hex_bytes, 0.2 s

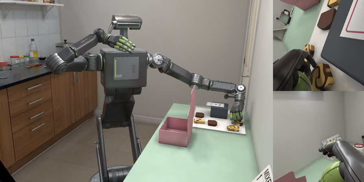R -22 170 1412, 82 57 -12, 12 -37 -92, 96, tips 15 -12 123, 21 106 124, 4 106 125, -13 107 122, -28 104 102. L 651 643 1577, 23 94 -26, 72 1 69, 34, tips 15 -13 112, 15 -80 113, 6 -43 74, -10 -40 66, -21 -39 60. Base. Camera 662, 0 27 96, 100 -2 0

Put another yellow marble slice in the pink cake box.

80080080080080080000080080080080080080080080080080080080080080080080D80A823800800800A757FF8168007F67E58178007F380D80080080080080080D800800800
